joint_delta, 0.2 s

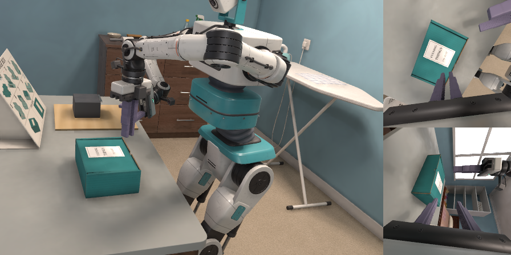R joints 53 66 -113 137 118 51 -152, 393 -95 150, 80 58 -16, 21 -2 98, 60. L joints 108 26 -109 101 103 -76 8, 446 94 166, 1 0 -100, -88 -47 -1, 12. Torso joints 337. Base. Camera 816 1096 625, -48 -80 -37, -88 46 14

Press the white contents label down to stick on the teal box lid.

L529577497558511481478529 B500500500
